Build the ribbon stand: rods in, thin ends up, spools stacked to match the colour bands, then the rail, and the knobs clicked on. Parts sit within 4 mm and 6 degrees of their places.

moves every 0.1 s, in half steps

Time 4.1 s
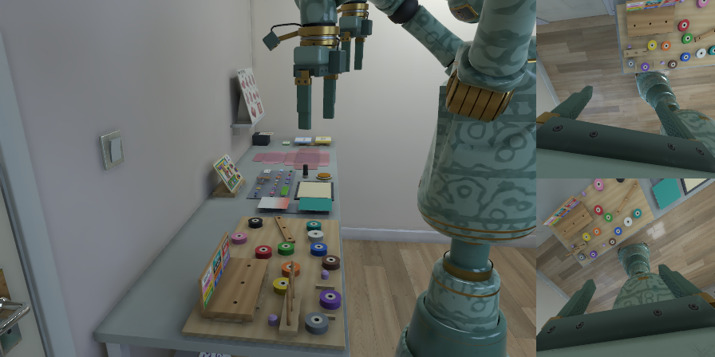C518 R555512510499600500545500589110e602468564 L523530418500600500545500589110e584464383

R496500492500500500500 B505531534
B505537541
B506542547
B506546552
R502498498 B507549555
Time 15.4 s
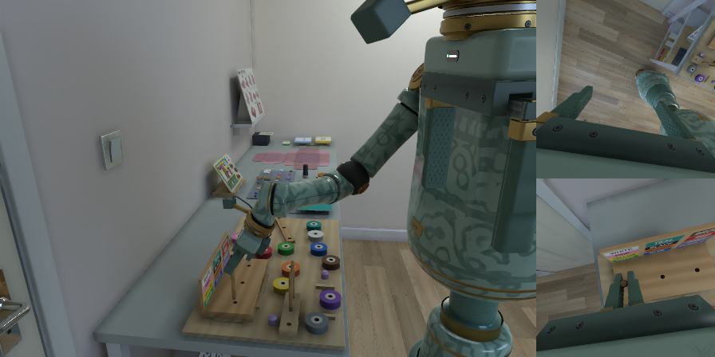C518 R473622443447584507515501599009e555581490 L540530318500600500500500600110e611463315

hold
R502502500
hold
R500500500
hold
hold
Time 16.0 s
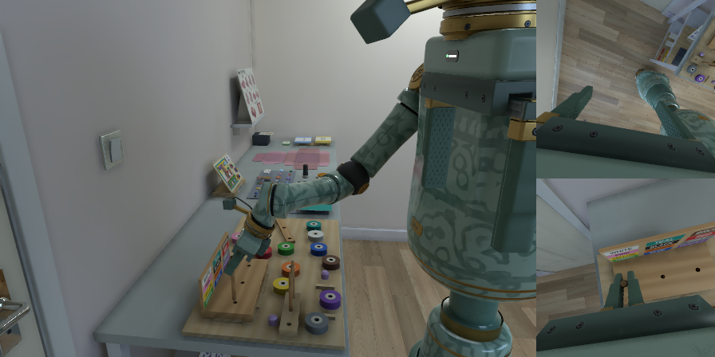C518 R473622443447584507515501599009e555581490 L540530318500600500500500600110e611463315

R502504500
R502508498500500498500
R502510500
R500508500
R500510500
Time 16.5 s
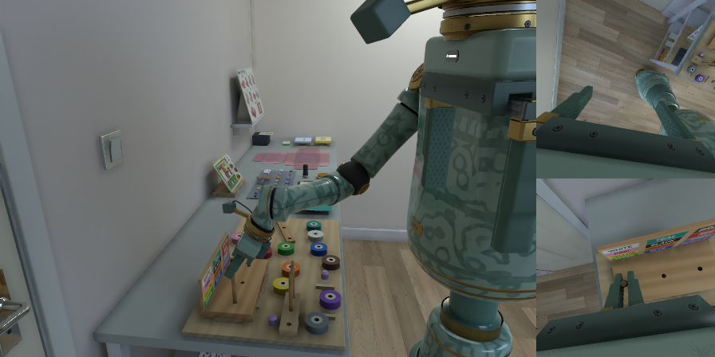C518 R473624443448585508515500599009e555581489 L540530318500600500500500600110e611463315

R500512500
hold
hold
hold
R502512500
R502520500
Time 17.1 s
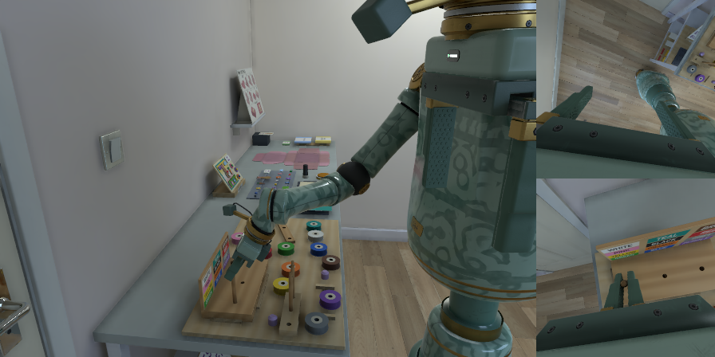C518 R473626443447585508515500599009e555581489 L540530318500600500500500600110e611463315

R500524500
R500524502
R500524502e496498506
R500524502
R500518500
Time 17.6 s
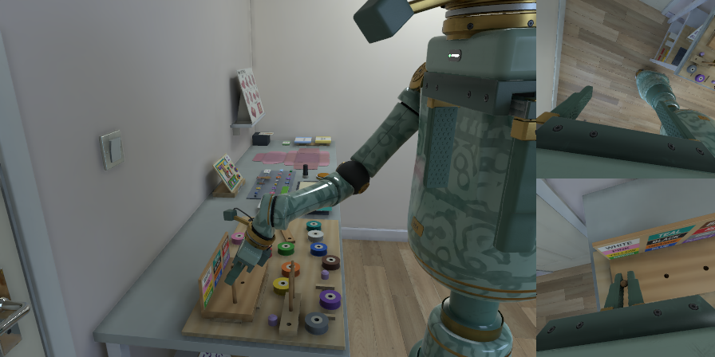C518 R473629443447584508515500599009e555581489 L540530318500600500500500600110e611464315

hold
hold
R502508502
R502498502
R502496500
